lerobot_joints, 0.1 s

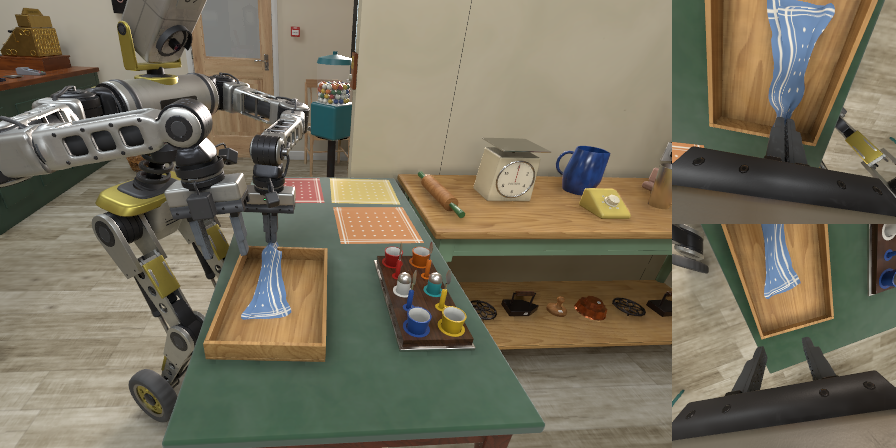R joints 90 55 -78 86 -92 92 -86, 522 -310 215, 15 8 -99, 88 45 17, 50. L joints 83 -5 -89 67 84 -89 9, 451 -89 110, 0 0 -100, -89 -46 0, 2. Torso joints 367. Base. Camera 909 -700 543, -38 80 -46, 89 45 4
{"right_j1.pos": 89.6, "right_j2.pos": 54.8, "right_j3.pos": -78.0, "right_j4.pos": 85.7, "right_j5.pos": -91.7, "right_j6.pos": 91.8, "right_j7.pos": -86.3, "right_grip.pos": 46, "left_j1.pos": 83.5, "left_j2.pos": -4.9, "left_j3.pos": -89.2, "left_j4.pos": 66.8, "left_j5.pos": 83.6, "left_j6.pos": -89.0, "left_j7.pos": 9.1, "left_grip.pos": 2, "t1.pos": 366.8, "forward.pos": 0.0, "left.pos": 0.0, "turn_left.pos": 0.0}

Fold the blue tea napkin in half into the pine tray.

{"right_j1.pos": 89.0, "right_j2.pos": 54.9, "right_j3.pos": -78.0, "right_j4.pos": 85.9, "right_j5.pos": -91.9, "right_j6.pos": 91.4, "right_j7.pos": -86.3, "right_grip.pos": 46, "left_j1.pos": 83.3, "left_j2.pos": -4.9, "left_j3.pos": -89.4, "left_j4.pos": 66.8, "left_j5.pos": 83.5, "left_j6.pos": -88.7, "left_j7.pos": 9.1, "left_grip.pos": 0, "t1.pos": 385.6, "forward.pos": 0.2, "left.pos": 0.1, "turn_left.pos": 0.0}
